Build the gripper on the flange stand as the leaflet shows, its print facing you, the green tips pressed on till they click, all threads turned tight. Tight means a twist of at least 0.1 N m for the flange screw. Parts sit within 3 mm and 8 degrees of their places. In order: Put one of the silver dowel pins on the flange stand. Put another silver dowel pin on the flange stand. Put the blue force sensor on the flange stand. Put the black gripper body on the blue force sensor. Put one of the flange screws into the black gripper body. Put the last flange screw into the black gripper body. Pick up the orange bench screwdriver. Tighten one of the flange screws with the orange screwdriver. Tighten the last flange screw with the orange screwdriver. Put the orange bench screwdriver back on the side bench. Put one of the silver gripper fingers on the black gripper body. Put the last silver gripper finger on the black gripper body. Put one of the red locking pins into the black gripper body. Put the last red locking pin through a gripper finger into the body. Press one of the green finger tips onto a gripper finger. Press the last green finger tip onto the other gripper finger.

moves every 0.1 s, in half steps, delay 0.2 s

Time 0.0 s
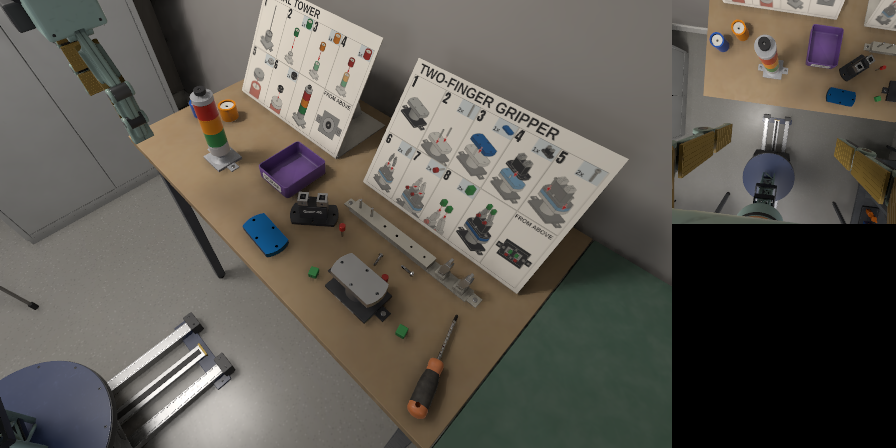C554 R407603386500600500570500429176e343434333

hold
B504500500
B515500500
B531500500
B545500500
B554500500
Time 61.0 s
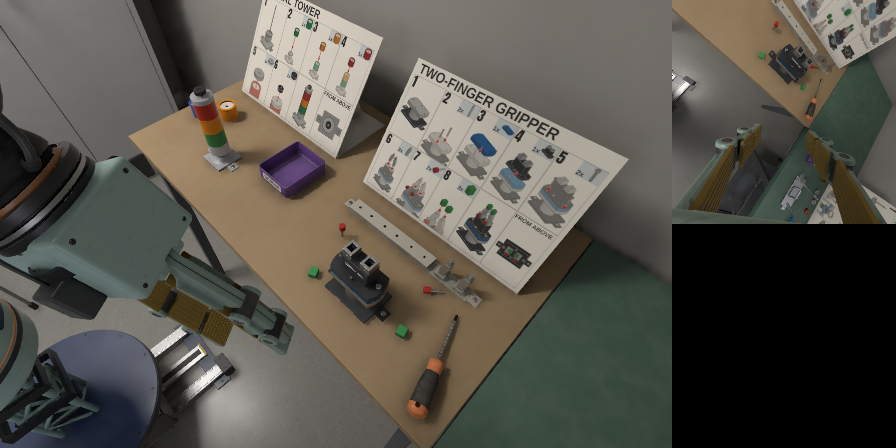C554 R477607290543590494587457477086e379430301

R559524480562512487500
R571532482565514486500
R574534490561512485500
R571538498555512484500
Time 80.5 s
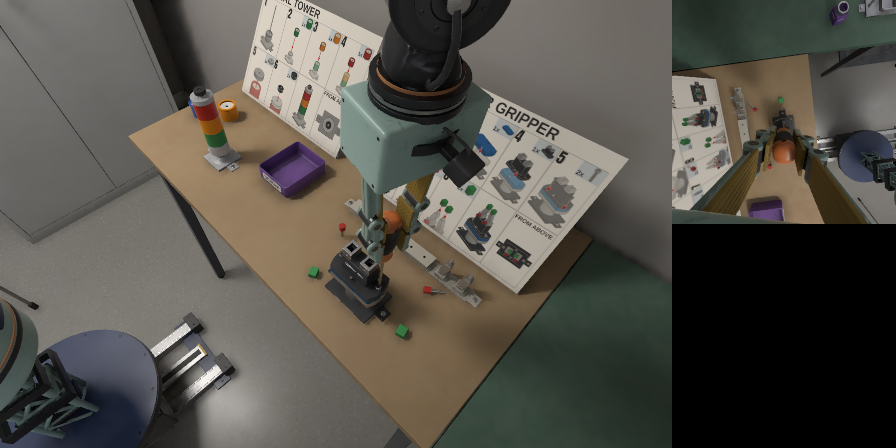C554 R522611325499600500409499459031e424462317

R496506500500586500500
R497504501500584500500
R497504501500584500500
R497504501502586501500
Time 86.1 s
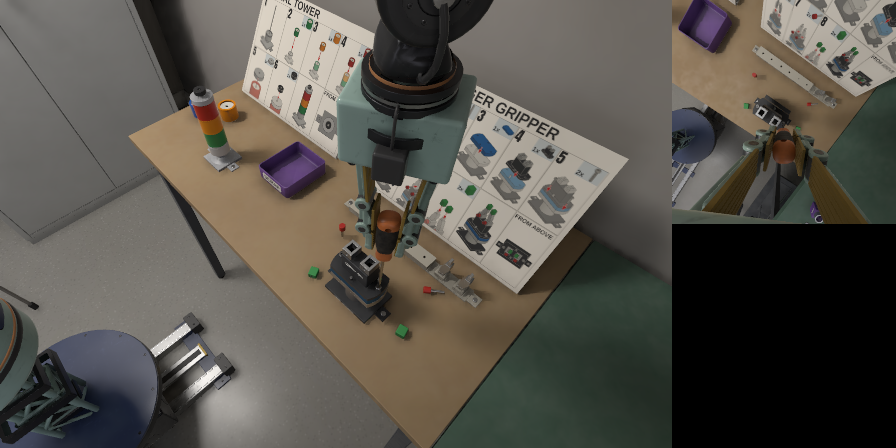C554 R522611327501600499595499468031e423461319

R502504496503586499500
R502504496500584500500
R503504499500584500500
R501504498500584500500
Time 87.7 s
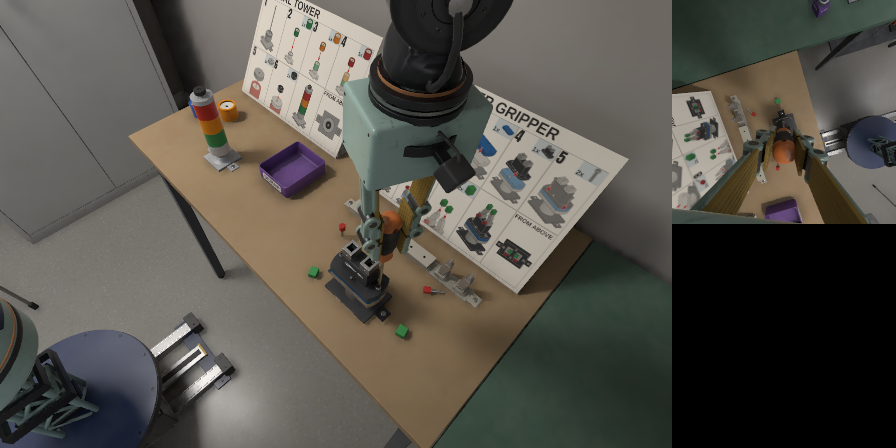C554 R522611325498600500406498467031e425462317

R497504501500584500500
R497504501500584500500
R497504501502584501500
R497504501502584501500
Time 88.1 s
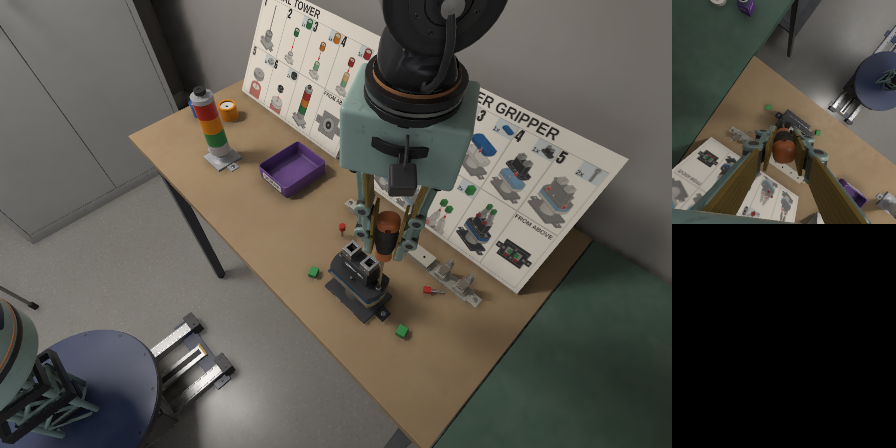C554 R521611325499600501406499535031e424461317

R499504502502584501500
R498504504500580500500
R499504502500552500500
hold
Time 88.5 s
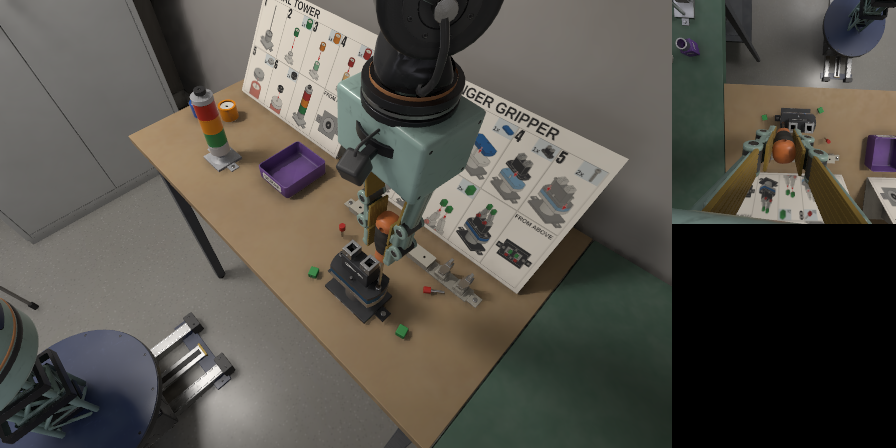C554 R521611325500600502443498582031e423461317

R500504500
hold
R499504502500494500500
R500498500500464500500
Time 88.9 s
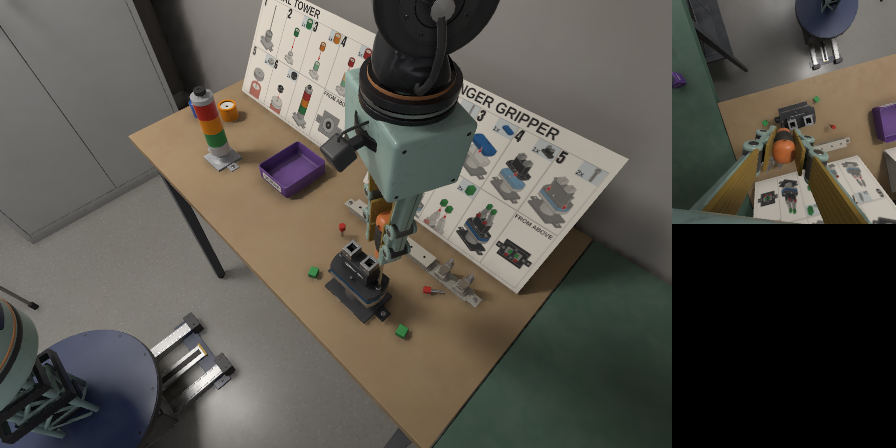C554 R521611325500600502464498593031e423460317

R501494498502432501500
R501492498502416501500
R503494497502414501500
R503498497500416500500
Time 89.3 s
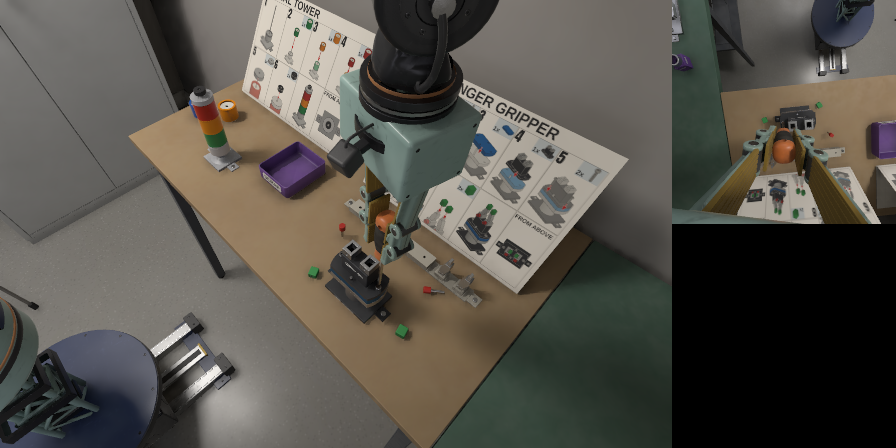C554 R521611326500600501449499586031e423460317

R503500499500416500500
R503498499498414499500
R504498500498414499500
R504500500500414500500
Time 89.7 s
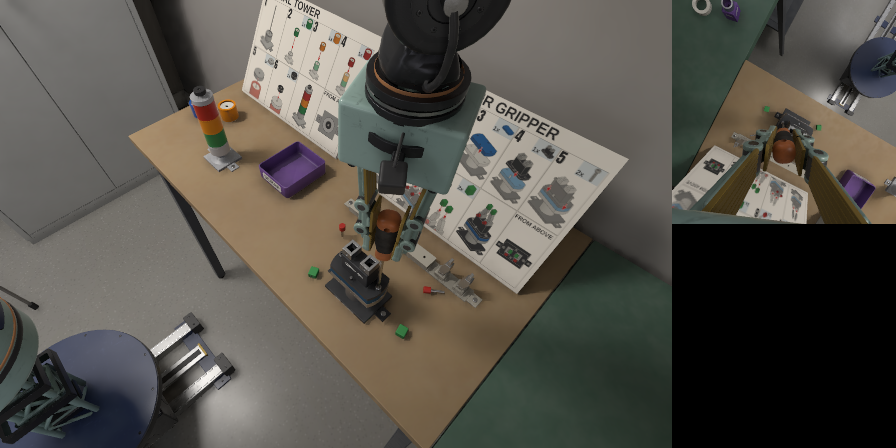C554 R521610325498600502406498533031e424461317

R502500501500414500500
R502500501500416500500
R501498503500416500500
R504500502500416500500
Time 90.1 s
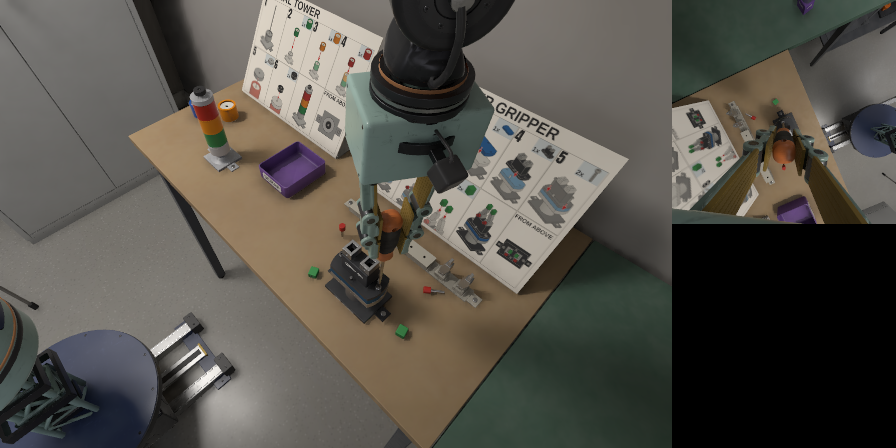C554 R522610325498600500404498471031e424462317

R501500503500414500500
R501500503500414500500
R501500503500414500500
R501500503500416500500
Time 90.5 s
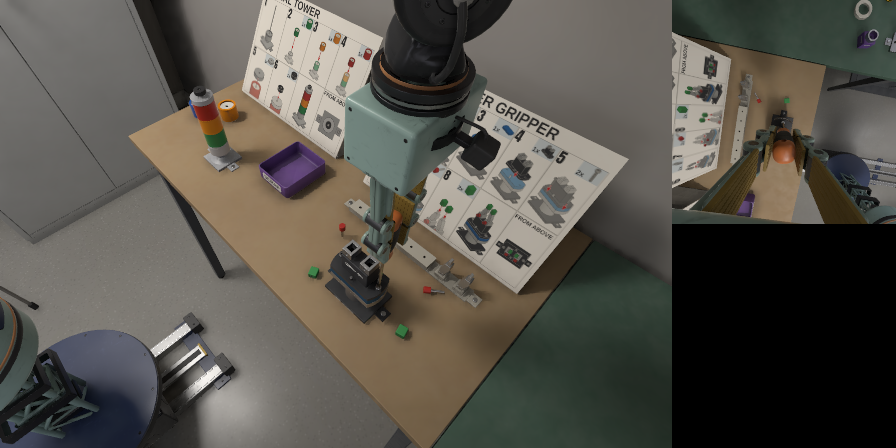C554 R522610325498600499438498421031e424462318

R501498503500416500500
R501498503500416500500
R499500502500414500500
R499500502500414500500
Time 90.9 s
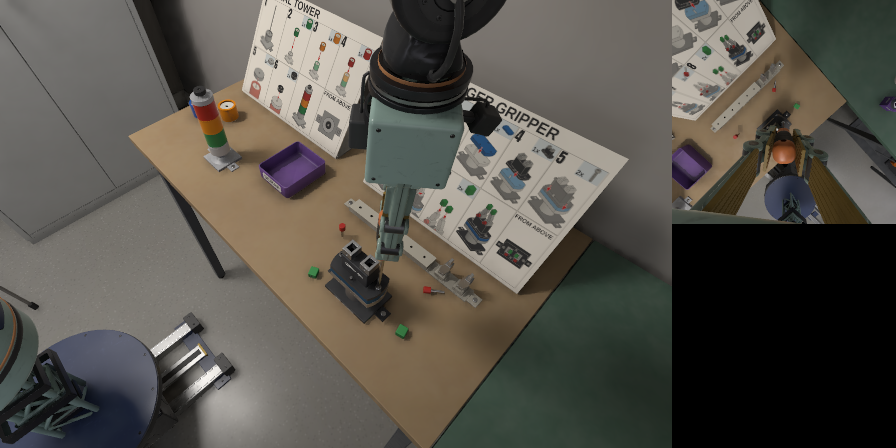C554 R522610326499600498488498401031e424462319

R499500502500416500500
R499498502500416500500
R497500501500416500500
R497498503502418501500
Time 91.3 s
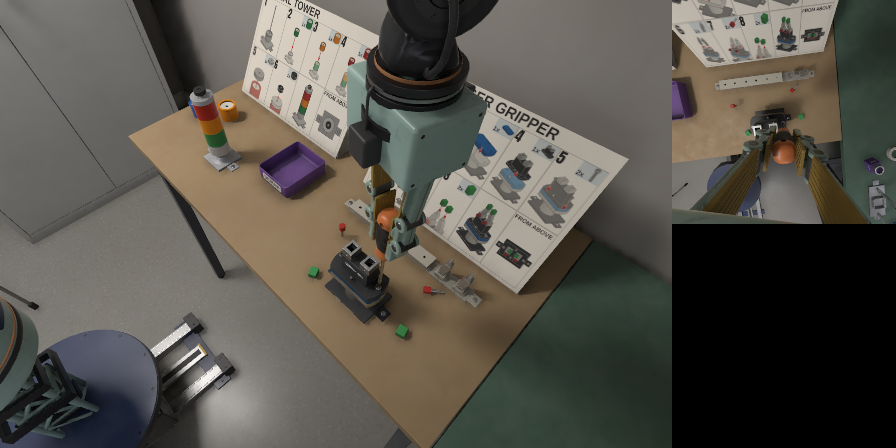C554 R522610326500600498555498416031e424461319

R497500501502418501500
R497500501500418500500
R497500501500418500500
R497498501500418500500
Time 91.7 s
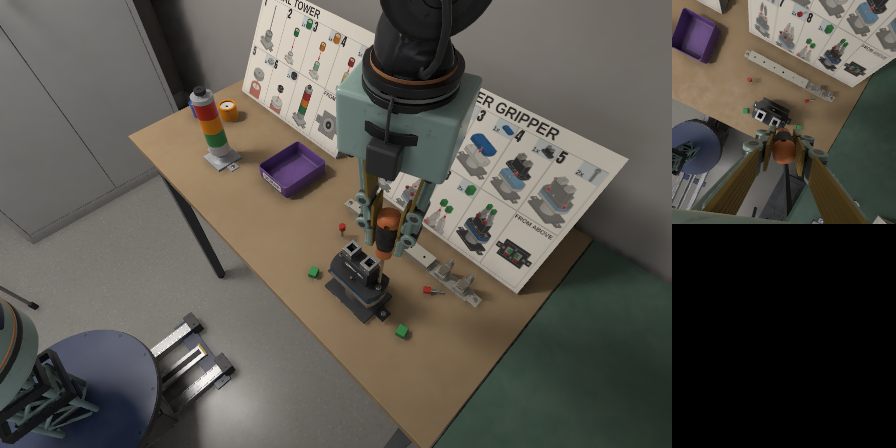C554 R522610327501600499590499456031e423460319

R498500499500418500500
R496500498500418500500
R496502498500418500500
R496504498500418500500
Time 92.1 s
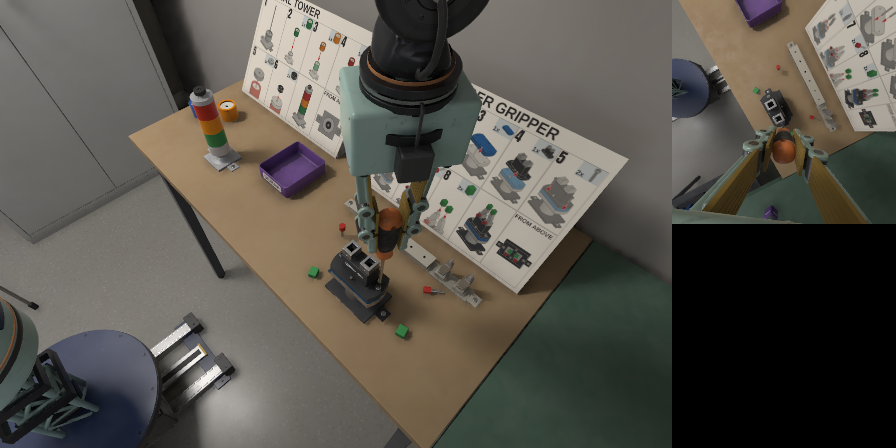C554 R521610327501600500598499522031e422460318

R498504499
R502506501502516501500
R504506502500564500500
R504506502500582500500
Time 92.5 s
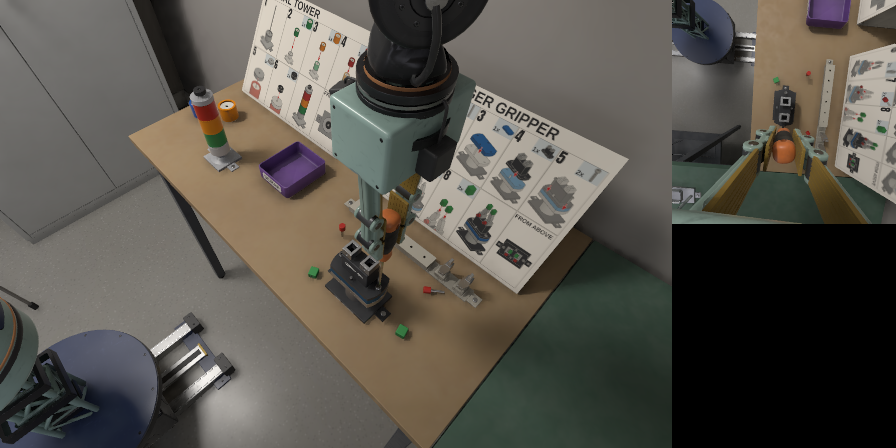C554 R521610327501600500575499566031e422460318

R501504503500584500500
R502504501501584498500
R502504501501584498500
R503504499500584500500
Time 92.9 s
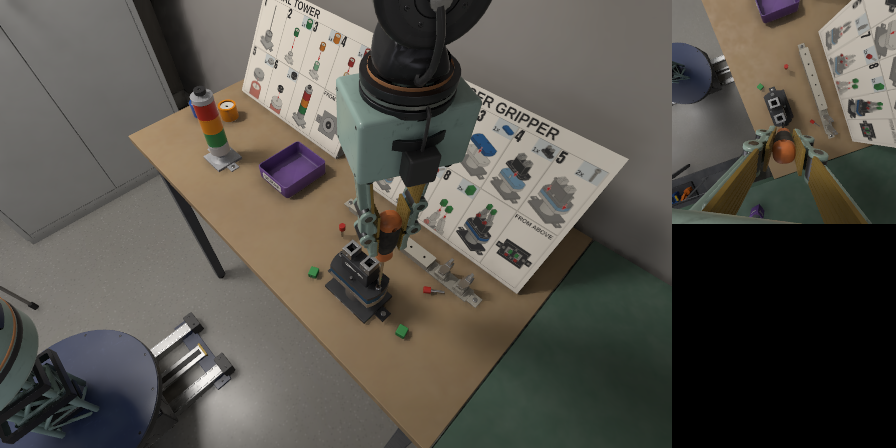C554 R521611327501600500596499528031e423461319

R503504499502584501500
R503504497502586501500
R501504498501586498500
R503504499500584500500
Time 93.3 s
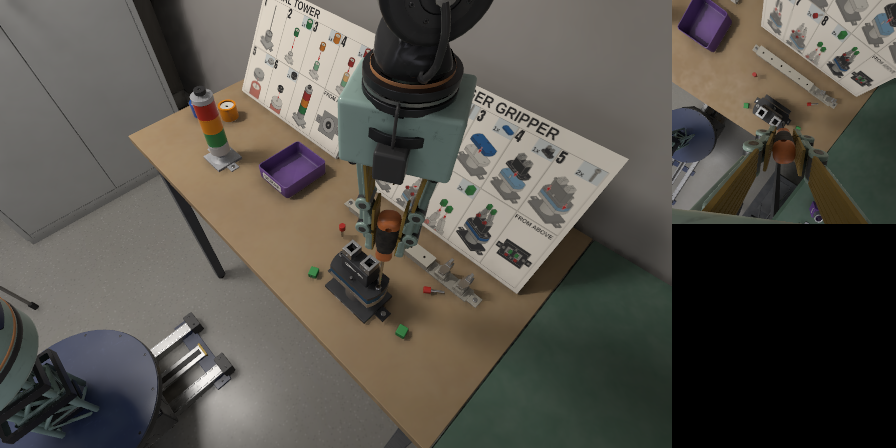C554 R522611327501600499592499461031e424461319

R501504498500584500500
R502504496502584501500
R502504496501586498500
R502504496500586500500
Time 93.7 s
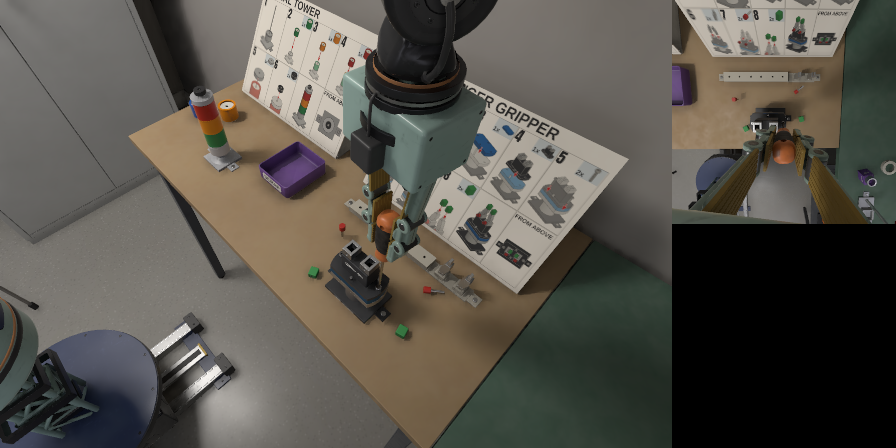C554 R522611327500600498553498415031e424462319

R501504498500584500500
R499504497500584500500
R497504497501584498500
R499504497500584500500
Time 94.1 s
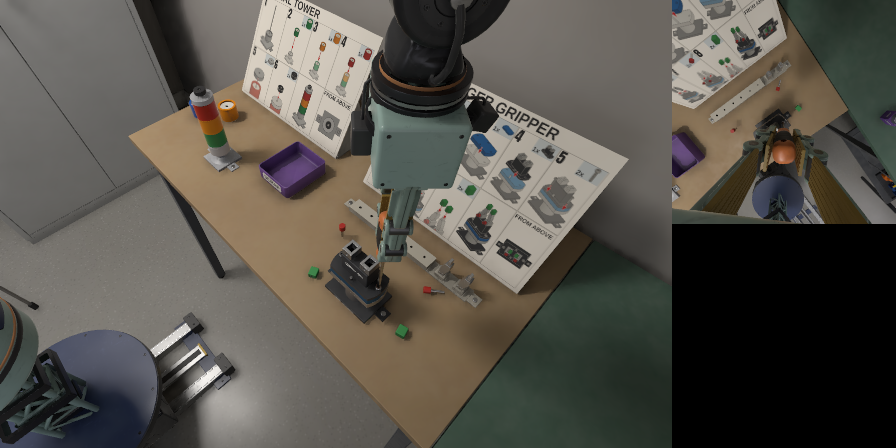C554 R523611326498600498494498400031e425463319

R499504497500586500500
R499504497500588500500
R497504497500588500500
R496504498500588500500
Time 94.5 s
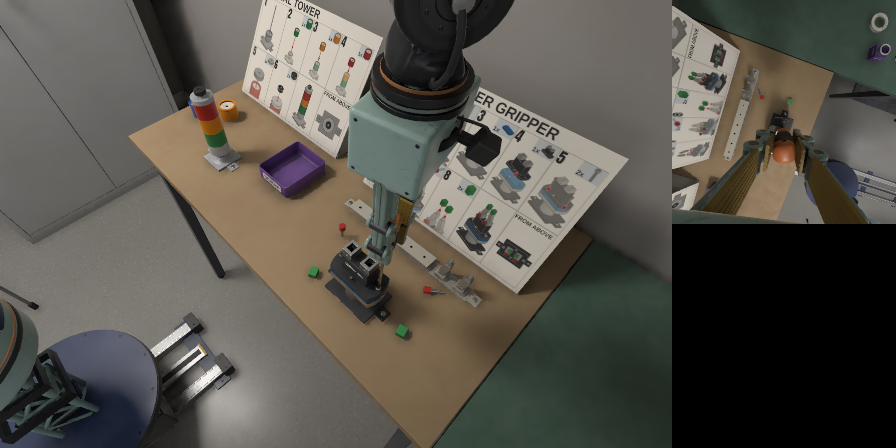C554 R522611325498600499438498422031e425463318

R496504500498588499500
R496504500498586499500
R498504499500586500500
R498504499502586501500
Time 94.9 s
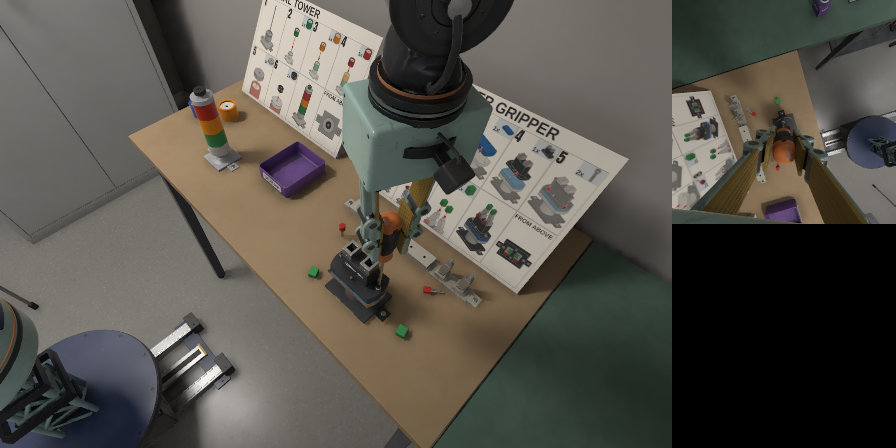C554 R522611325499600500403499474031e424462317

R497504501500584500500
R497504501500584500500
R497504501500584500500
R499504502500584500500
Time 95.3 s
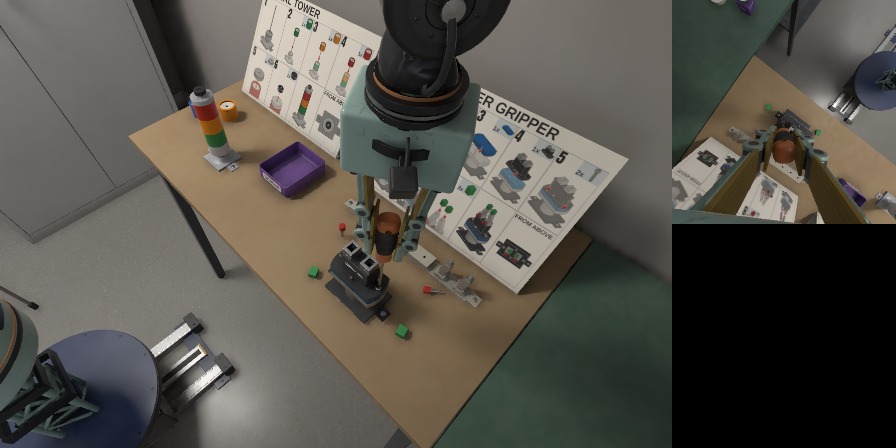C554 R521611325499600501406499535031e424461317

R498504504500586500500
R498504504500580500500
R499504502500550500500
R500504500502520501500
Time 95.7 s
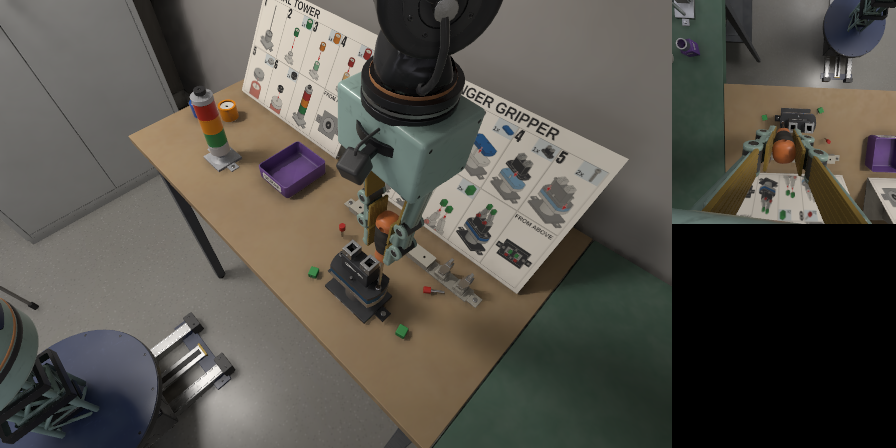C554 R521611326500600501444499583031e423461317

hold
hold
R500498500500464500500
R501494498500430500500
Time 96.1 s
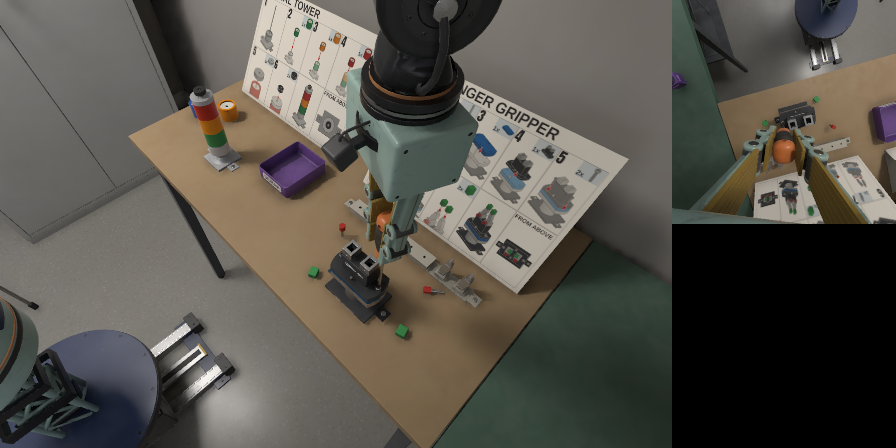C554 R521611326500600501464499593031e423461317

R501492498500414500500
R501494498500414500500
R503498499500414500500
R503500499500414500500
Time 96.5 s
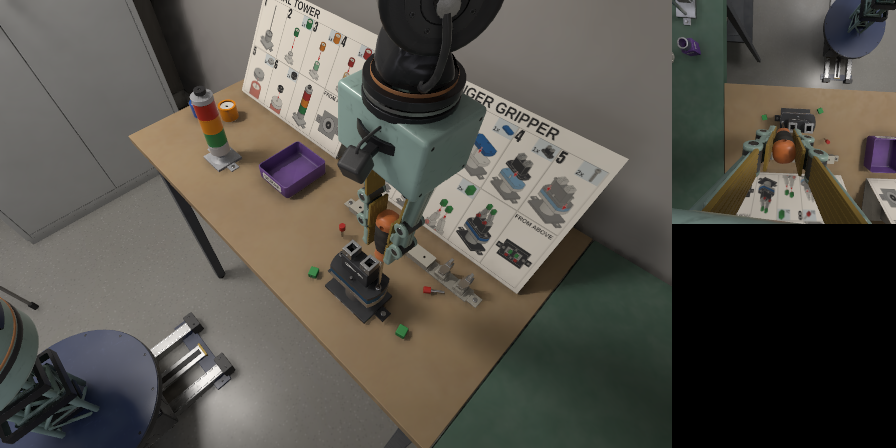C554 R521610325499600501431498572031e423461317

R503498499500416500500
R503498499500416500500
R504498500500414500500
R504500500500414500500
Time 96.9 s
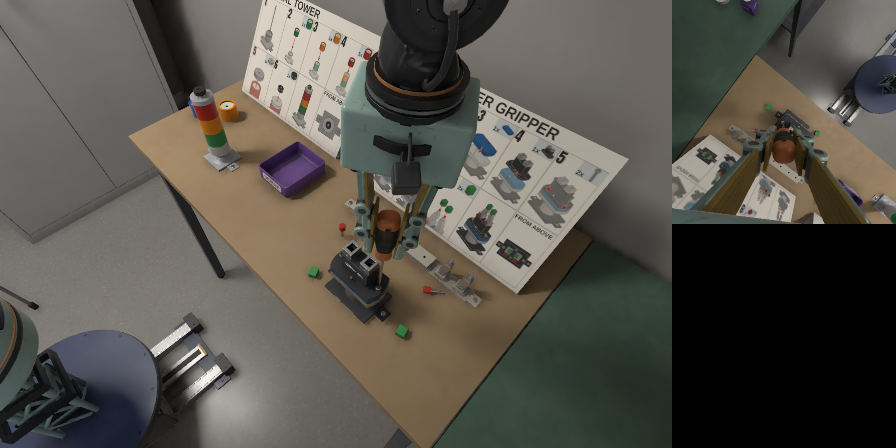C554 R521610325499600501402498518031e424461317

R502500501500416500500
R502500501500416500500
R501500503500414500500
R503500503500414500500
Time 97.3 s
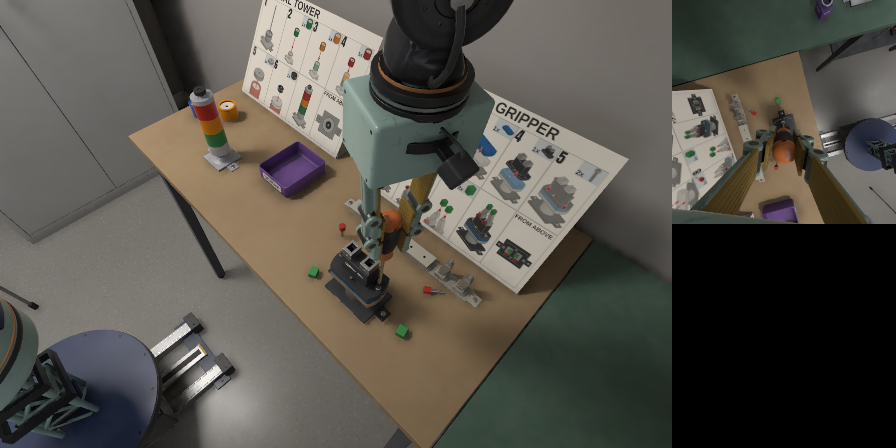C554 R522610325498600500407498464031e424462317

R501500503500416500500
R501498503500416500500
R501498503500414500500
R501500503500414500500
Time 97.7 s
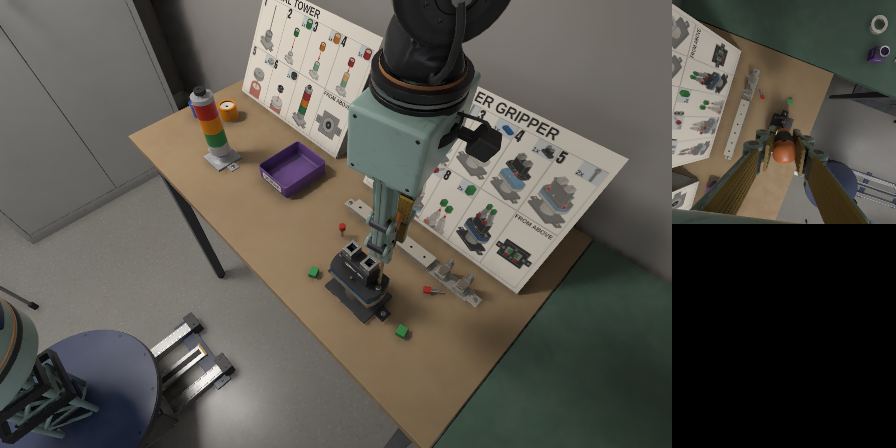C554 R522610326499600499451498413031e424462318

R501500503500414500500
R499500502500416500500
R499498502500416500500
R499500502500416500500
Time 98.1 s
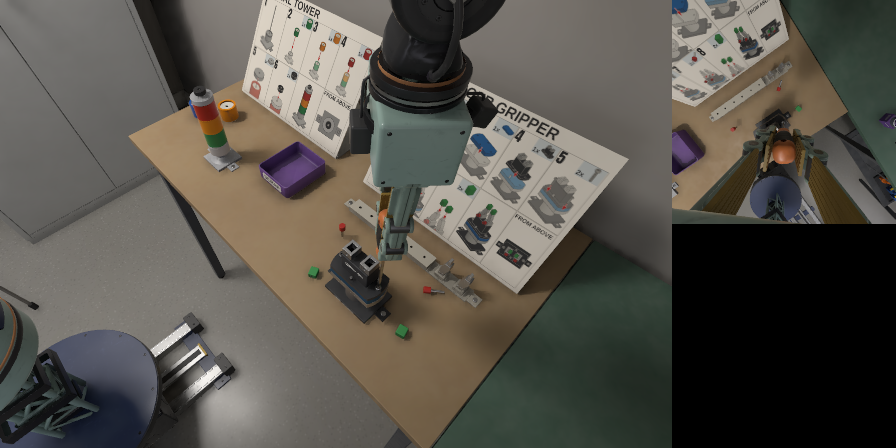C554 R523610326499600498512498401031e424462319

R499500502500416500500
R497500501500416500500
R497498501500418500500
R497498501500418500500
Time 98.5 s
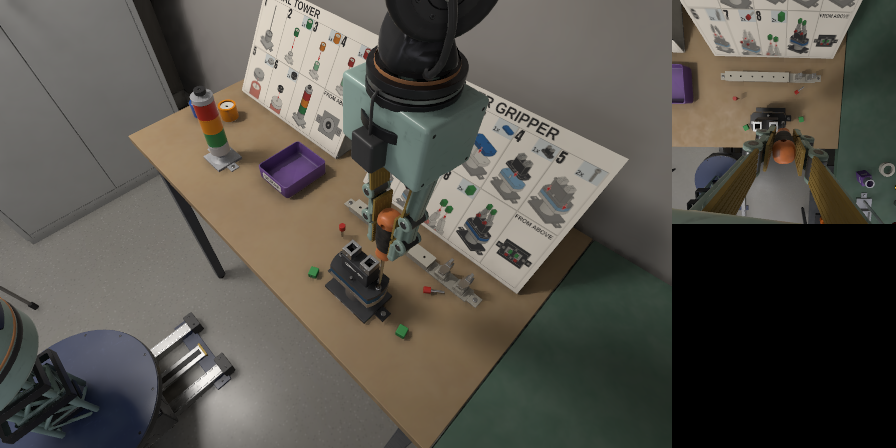C554 R522610327500600498567499426031e424461319

R497500501502418501500
R497500501502418501500
R497500501500418500500
R496500500500418500500
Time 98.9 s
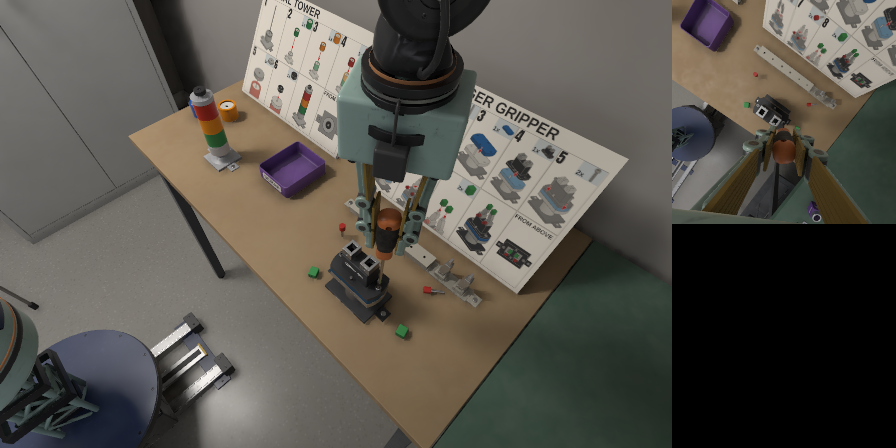C554 R522610327501600499597499477031e423460319

R496502498500418500500
R496502498500418500500
R498502499500418500500
R500504500
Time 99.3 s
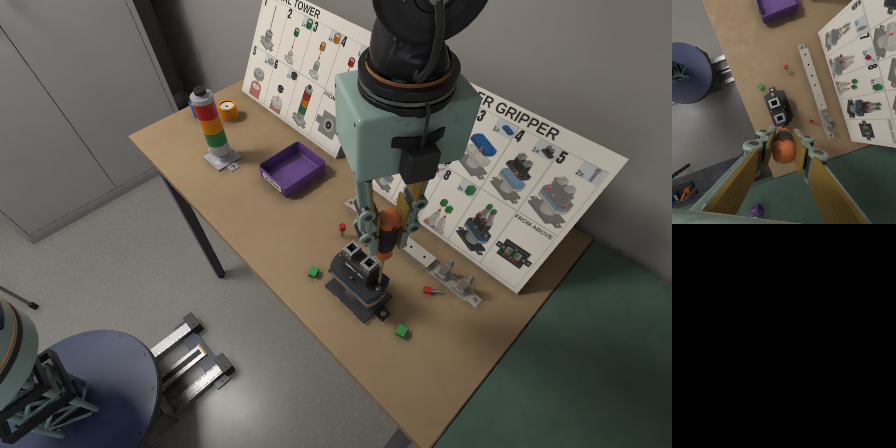C554 R521610327501600500593499536031e422460318

R502506501500516500500
R502506501500564500500
R502506501500582500500
R502504501500584500500
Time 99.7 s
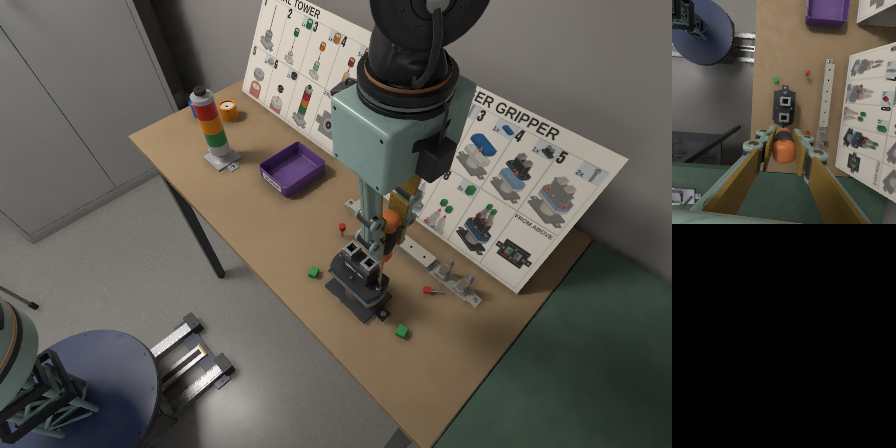C554 R521611327501600500579499561031e423460318

R502504501500584500500
R502504501500584500500
R503504499502584501500
R503504499503584499500
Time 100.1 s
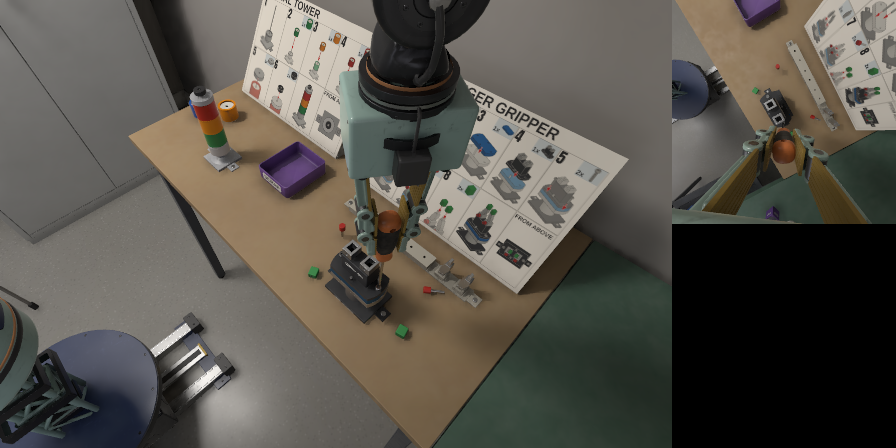C554 R521611327501600499599499513031e423461319

R503504499503584499500
R503504499501584498500
R503504497500584500500
R502504496500584500500
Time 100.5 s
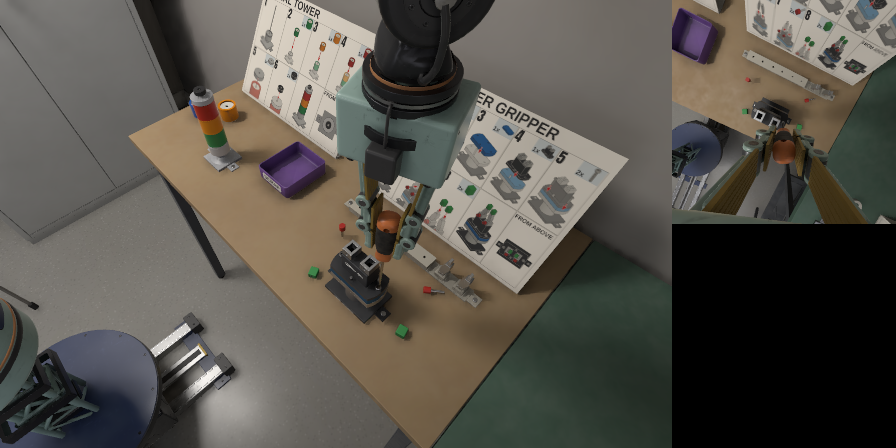C554 R522611327501600499585499447031e424461319

R502504496500586500500
R502504496501586498500
R500504496500584500500
R500504496500584500500
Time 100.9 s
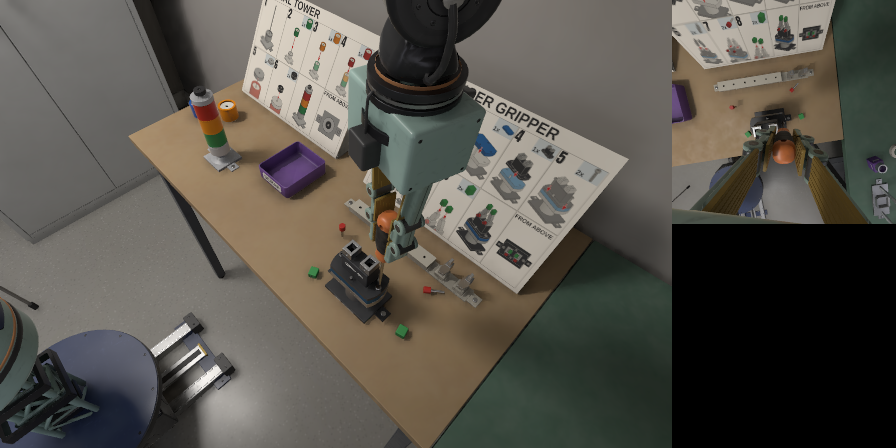C554 R522611326500600498546498411031e424462319

R499504497500584500500
R499504497500584500500
R499504497500584500500
R499504497500586500500
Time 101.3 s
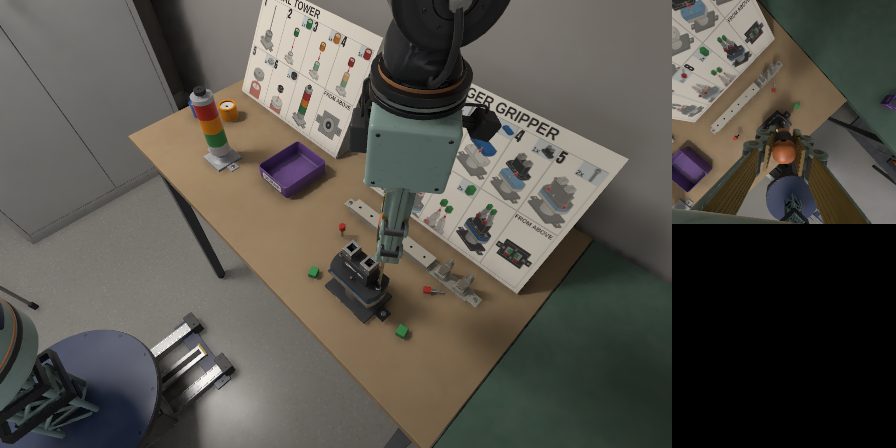C554 R523611326499600499479499402031e425462318

R496504498500588500500
R496504498500588500500
R496504498500586500500
R496504498500588500500
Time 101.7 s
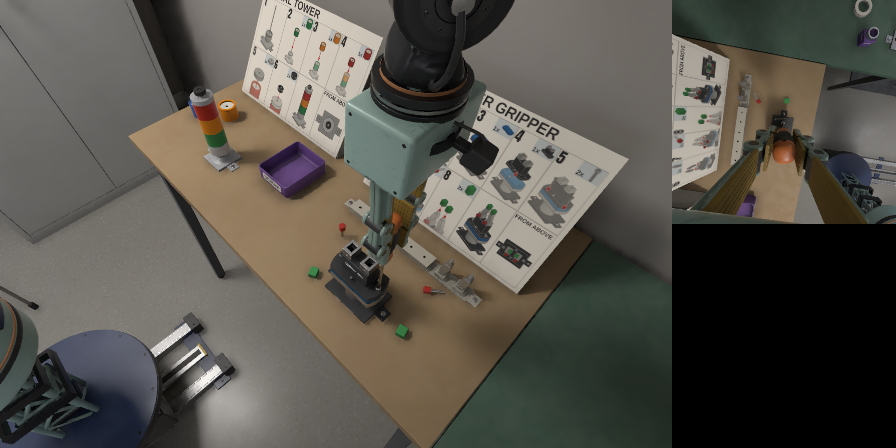C554 R522611325498600499426498433031e425462318

R496504500500588500500
R497504501500586500500
R497504501500584500500
R497504501500584500500
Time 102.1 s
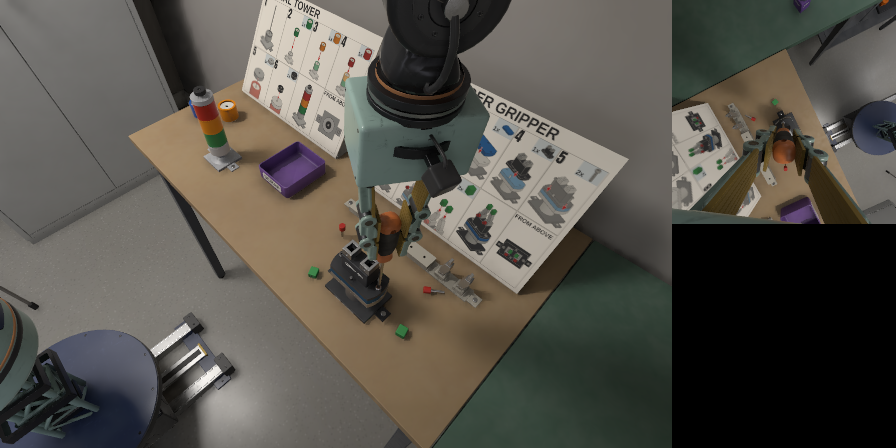C554 R522611325499600500401499490031e424462317

R497504501500584500500
R497504501502584501500
R499504502502584501500
R499504502500584500500
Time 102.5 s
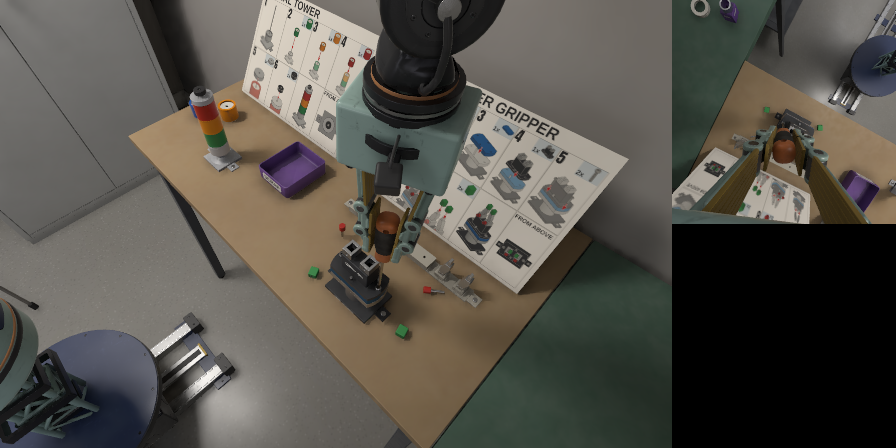C554 R521611325499600501413499549031e424461317

R498504504500580500500
R499504502500552500500
hold
hold
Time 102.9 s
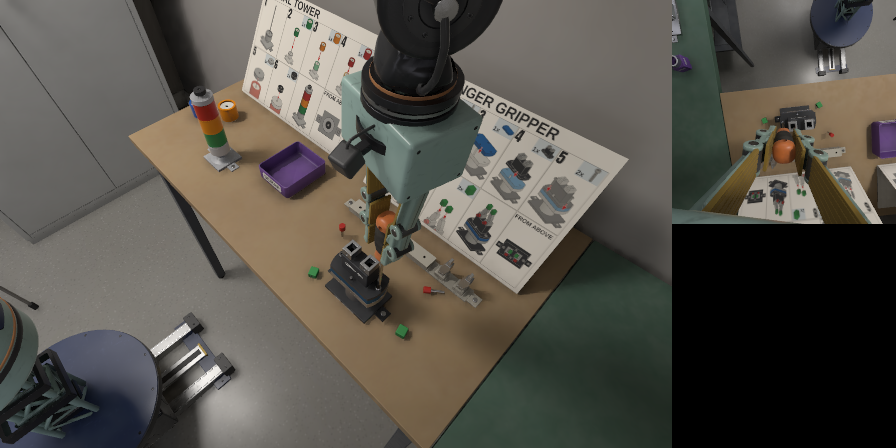C554 R521611326499600501456499590031e423461317

hold
R500498500500488500500
R500494500500474500500
R501492498500450500500
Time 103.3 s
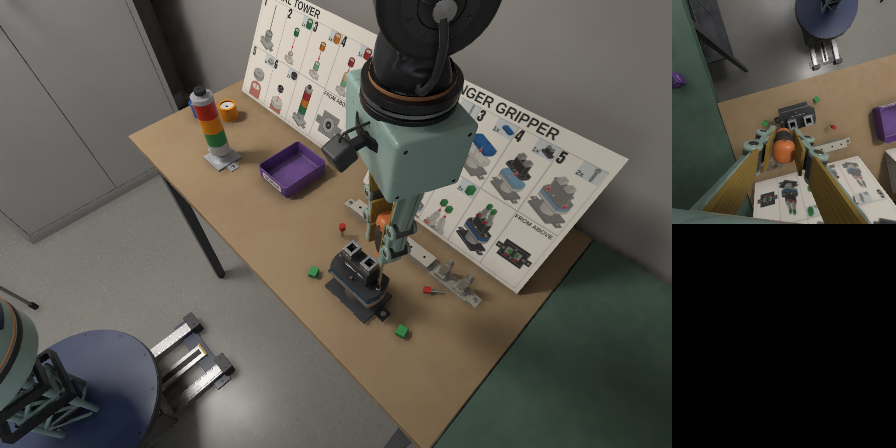C554 R521611326500600501464499593031e423461317

R501494498500428500500
R502498496500418500500
R501500498500416500500
R503498499500414500500
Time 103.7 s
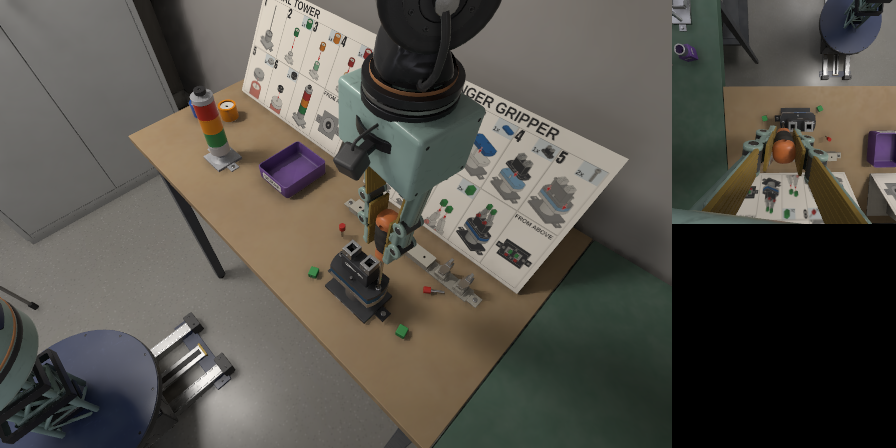C554 R521610325500600501441499581031e423461317

R503498499500414500500
R504498500500414500500
R504500500500414500500
R504500502500414500500
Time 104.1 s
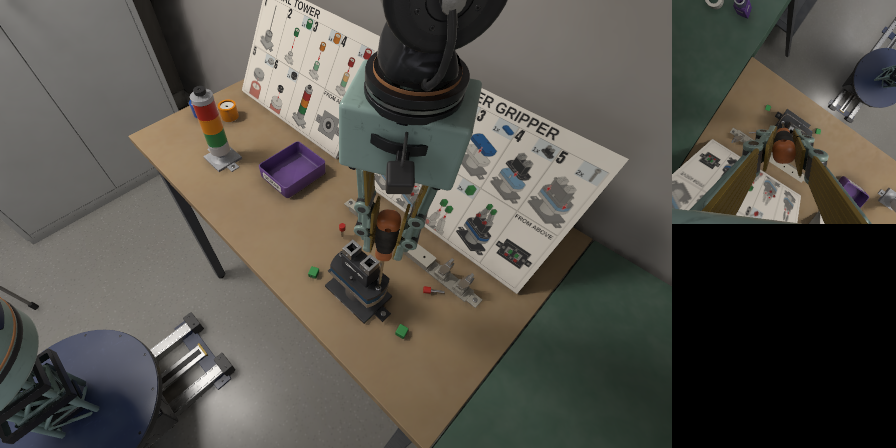C554 R521610325499600501403499524031e424461317

R502500501500414500500
R502498501500414500500
R502500501500414500500
R501500503500414500500
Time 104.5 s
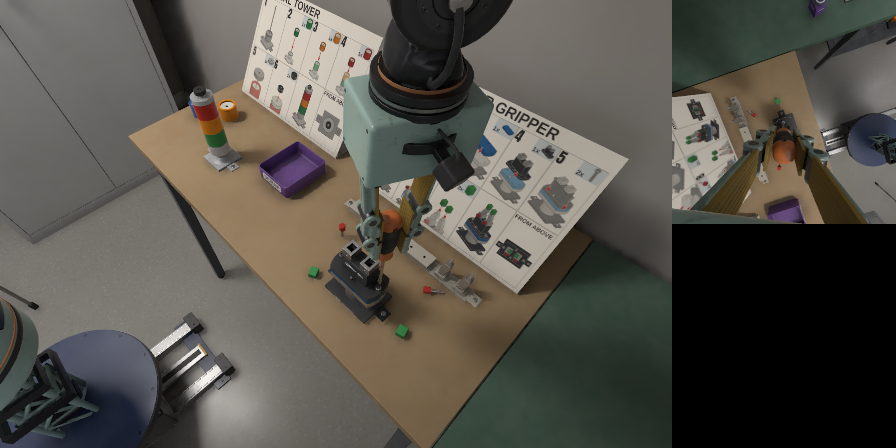C554 R522610325498600500407498462031e424462317

R501500503500414500500
R501498503500414500500
R501500503500414500500
R501500503500414500500
